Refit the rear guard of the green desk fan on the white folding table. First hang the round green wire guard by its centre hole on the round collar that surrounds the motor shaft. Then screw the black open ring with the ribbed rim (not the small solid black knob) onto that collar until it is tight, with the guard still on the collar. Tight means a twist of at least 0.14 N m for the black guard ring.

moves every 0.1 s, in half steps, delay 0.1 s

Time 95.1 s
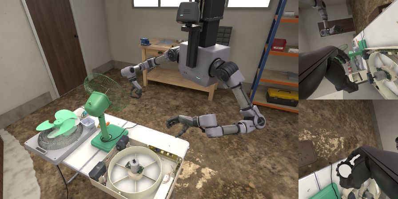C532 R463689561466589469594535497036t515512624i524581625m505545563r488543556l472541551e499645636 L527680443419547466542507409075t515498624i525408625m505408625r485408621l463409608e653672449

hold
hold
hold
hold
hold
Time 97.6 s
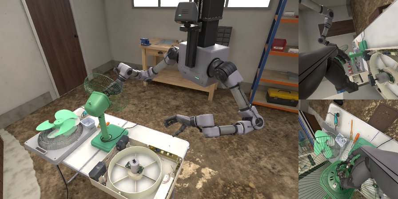C532 R416658523437518425484592535036t515512624i524581625m505545563r488543556l472541551e491664606 L525680444418547467540507409075t515498624i525408625m505408625r485408621l463409608e649671447

hold
hold
R497502492
R491502483
R488500480
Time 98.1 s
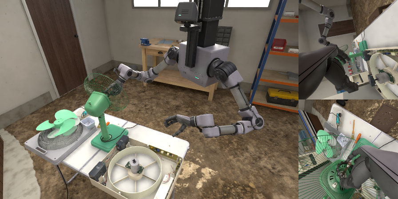C532 R415658522437517424483592536036t515512624i524581625m505545563r488543556l472541551e491665605 L525680444418547468540507409075t515498624i525408625m505408625r485408621l463409608e649671447

R491502481
R491504483
R493504485
R496502491
hold
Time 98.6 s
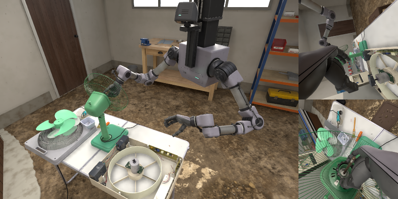C532 R413659517437517424483592535036t515512624i524581625m505545563r488543556l472541551e491667597 L525680444418547468540507409075t515498624i525408625m505408625r485408621l463409608e649671448

hold
hold
R497502494
R494504489
R494504489
hold
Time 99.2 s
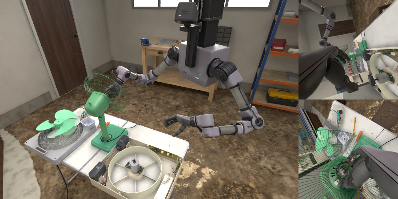C532 R412659516437517424483592535036t515512624i524581625m505545563r488543556l472541551e491668595 L525680444418547468540507409075t515498624i525408625m505408625r485408621l463409608e649671447

Rt501518498
hold
R497500496499500496500
R497498496491506483500
R499498496484514466500
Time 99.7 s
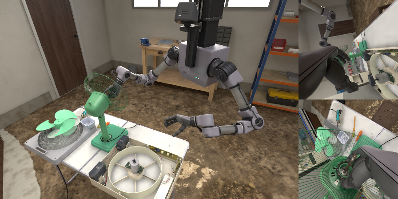C532 R412659516437518425485593535036t514511624i524580625m505545563r488543556l472541551e491668595 L525680444418547468540507409075t515498624i525408625m505408625r485408621l463409608e649671448

R499496494474522444500
R499494494464530427500
R497492494463532417500
R497492492462534415500t504518498
R495490495463532417500
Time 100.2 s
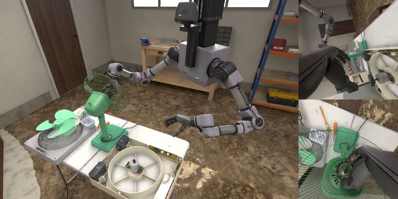C532 R412659516435536433544590506036t514512624i524581625m505545563r488543556l472541551e483661589 L525680444418547468540507409075t515498624i525408625m505408625r485408621l463409608e649671448

R493492495462532415500
R491492496462532413500
R489492498464532415500
R489494498464532415500
R490494500464530415500
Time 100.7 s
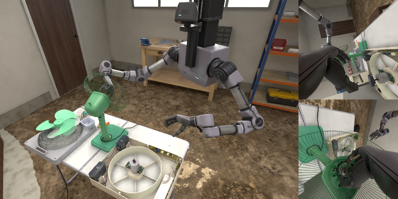C532 R411658516453558434588531464036t515512624i524581625m505545563r488543556l472541551e475652585 L526680444418547468540507409075t515498624i525408625m505408625r485408621l463409608e649671448

R488496500462530413500
R488498500462530415500
R488500502462530415500
R488502502461530418500
R490504502458530416500
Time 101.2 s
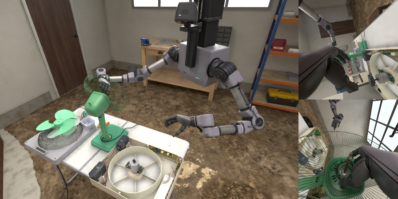C532 R410658516482561423568451446036t516512624i524581625m505545563r488543556l472541551e474650582 L526680444418547468540507409075t515498624i525408625m505408625r485408621l463409608e649671447

R491504504458530416500
R492506503460530416500t500518498
R492506503461530418500
R494508503458532416500
R496508501458532416500
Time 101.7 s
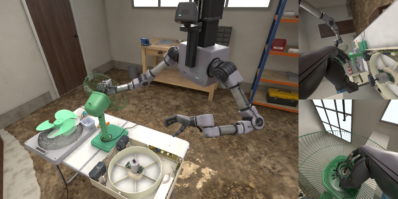C532 R409659517497538407499407463036t516511624i524581625m505545563r488543556l472541551e482662583 L526680444418548468540507409075t515498624i525408625m505408625r485408621l463409608e649671447

R500508500458530414500
R502508500461530418500
R502508500468524433500
R502506500475518452500
R502504498485512474500
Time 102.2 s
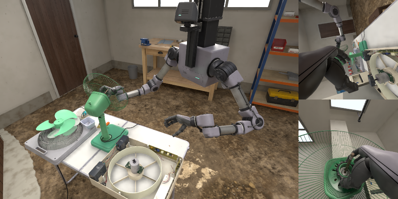C532 R409660517490510401434425499036t515511624i524581625m505545563r488543556l472541551e502678588 L526680444418548468540507409075t515498624i525408625m505408625r485408621l463409608e649671447

R502502498494506489500
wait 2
Rt501514499i499487499
Rt500505500i499496500
Rt500499500i500501500
hold
Rt500499500
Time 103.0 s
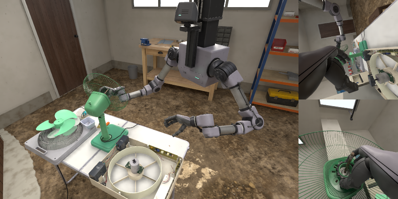C532 R409660517487507401428431504038t515510624i524583625m505545563r488543556l472541551e506680588 L525680444418547468540507409075t515498624i525408625m505408625r485408621l463409608e649672448

Rt500499500i500501500
Rt500497500i500502500
Rt500493500i500507500m500499503r500499503l500499502
Rt500494500m500499507r500498506l501498505
Rm500498507r500497507l501497505
Ri500501500m500500506r500499506l501498506
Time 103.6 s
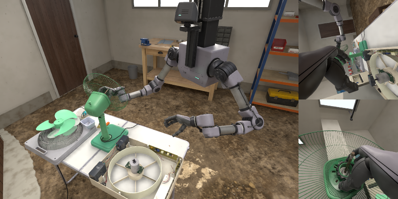C532 R409660517487507401428431504047t515504624i524589625m505543568r488541560l473539554e506680588 L525680444418547468540507409075t515498624i525408625m505408625r485408621l463409608e649671447

Rm500500505r500500504
R500500500501498504500l500500503
R498496502507494517500
R497492505517488536500l500500501
R497490505526480556500r500499501
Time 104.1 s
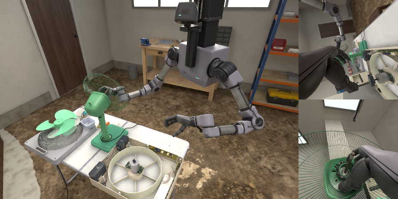C532 R409659517490511401437422498048t515503624i524590625m505543574r489541565l473538559e503678588 L525680444418547468540507409075t515498624i525408625m505408625r485408621l463409608e649671447

R496490501536474573500
R498490498539472582500
R498490498540470584500
R502492498542470584500
R501490496542470584500
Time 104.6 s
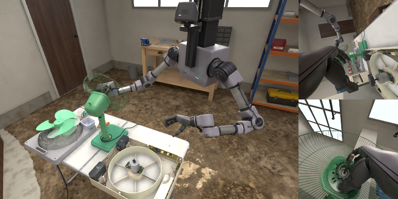C532 R409658517496536407498407464048t515503624i524590625m505543574r489540566l473537559e487667585 L525680444418547468540507409075t515498624i525408625m505408625r485408621l463409608e649671448

R503492495542470586500
R506492497542470584500
R508494497542470584500
R508496497541470582500
R509496494541470582500
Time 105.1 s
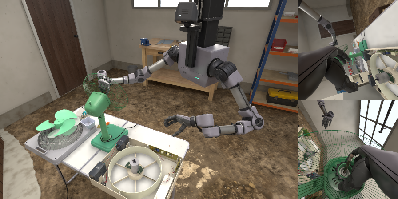C532 R410657516478561424573459446048t515503624i524590625m505543574r489540566l473537559e474650582 L525680444418547468540507409075t515498624i525408625m505408625r485408621l463409608e649672448

R509498494541472582500
R509500496540472584500
R510502498539470582500
R510502498542470584500
R508506499539472582500
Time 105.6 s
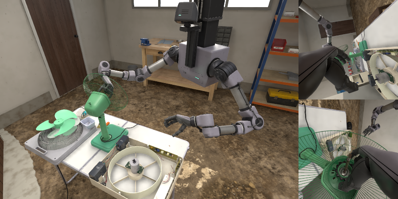C532 R411657516452559436587532464048t515503624i524590625m505543574r489540566l473537559e474651584 L525680444418547468540507409075t515498624i525408625m505408625r485408621l463409608e649672447

R508508499539472580500
R508508501539472580500
R506508501539472580500
R504510501539472582500
R502510502539472582500
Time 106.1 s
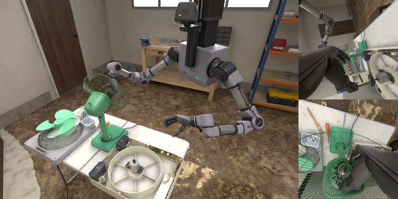C532 R412659516431536438543590505048t515503624i524590625m505543574r489540566l473537559e481660587 L525680444418547468540507409075t515498624i525408625m505408625r485408621l463409608e649671447

R500508502539472580500
R500506502532476567500
R500506502523484547500t500501500i500497500
R498504502513492526500t500504500i499494500
R500502502504498511500i499494500
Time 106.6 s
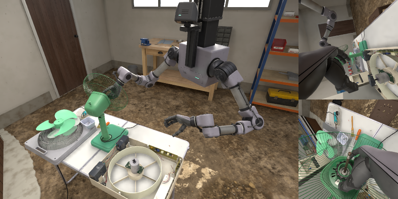C532 R412659516430514430484593534047t515503624i524588625m505543574r489540566l473537559e492670592 L525680444418547468540507409075t515498624i525408625m505408625r485408621l463409608e649671447

R500500500t500504500i499494500
Rt500504500i499494500
Ri500499500
Rt500503500
Rt500503500
hold
Rt500503500
Rt500499500i500498500
